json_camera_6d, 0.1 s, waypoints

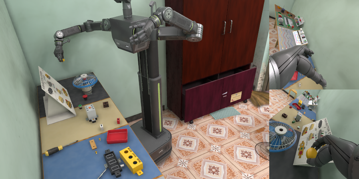R -599 -247 1772, 8 86 50, 0 50 -87, 32, tips 13 16 105, 20 61 105, 5 62 105, -8 36 47, -18 35 43. L -15 -277 1049, -95 24 20, -5 -76 65, 81, tips 13 10 103, 18 -89 104, 3 -89 105, -11 -90 102, -24 -88 86. Base. Camera 891, -9 -87 -49
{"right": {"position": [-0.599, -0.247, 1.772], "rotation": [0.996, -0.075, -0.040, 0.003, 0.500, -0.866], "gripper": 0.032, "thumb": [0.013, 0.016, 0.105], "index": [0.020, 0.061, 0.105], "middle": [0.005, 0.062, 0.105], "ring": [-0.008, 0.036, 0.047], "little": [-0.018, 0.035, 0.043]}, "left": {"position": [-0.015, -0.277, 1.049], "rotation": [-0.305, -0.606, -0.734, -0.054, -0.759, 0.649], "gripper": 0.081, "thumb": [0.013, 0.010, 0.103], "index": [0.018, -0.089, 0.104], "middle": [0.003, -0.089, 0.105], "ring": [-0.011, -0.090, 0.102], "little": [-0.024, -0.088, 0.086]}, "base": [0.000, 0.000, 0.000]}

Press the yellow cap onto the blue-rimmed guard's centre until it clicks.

{"right": {"position": [-0.543, -0.217, 1.764], "rotation": [0.974, -0.180, 0.139, 0.209, 0.466, -0.860], "gripper": 0.018, "thumb": [0.016, 0.047, 0.094], "index": [0.018, 0.045, 0.101], "middle": [0.004, 0.045, 0.100], "ring": [-0.008, 0.035, 0.048], "little": [-0.018, 0.034, 0.044]}, "left": {"position": [-0.016, -0.277, 1.049], "rotation": [-0.305, -0.607, -0.734, -0.054, -0.759, 0.649], "gripper": 0.081, "thumb": [0.013, 0.010, 0.103], "index": [0.018, -0.089, 0.104], "middle": [0.003, -0.089, 0.105], "ring": [-0.011, -0.090, 0.102], "little": [-0.024, -0.088, 0.086]}, "base": [0.000, 0.000, 0.000]}
